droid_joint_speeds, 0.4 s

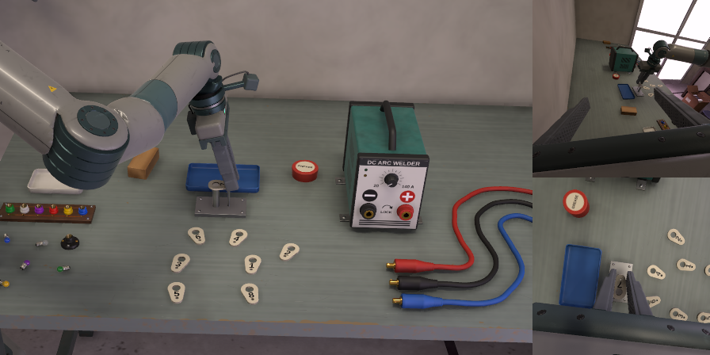R joints 21 63 -30 101 -130 84 -107, 536 -555 72, 16 -18 -97, -75 -66 0, 21. L joints 18 0 -14 132 -127 90 -2, 508 -62 313, 32 -87 -37, -83 -45 34, 128. Torso joints 802. Camera -372 -1409 964, 62 53 -58, 66 -75 3

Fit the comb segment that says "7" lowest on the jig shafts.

[-0.02, -0.03, -0.02, -0.05, -0.04, -0.06, -0.01, 0.92, 0.00, 0.00, 0.00, 0.00, 0.00, 0.00, 0.00, 0.00, 0.000]
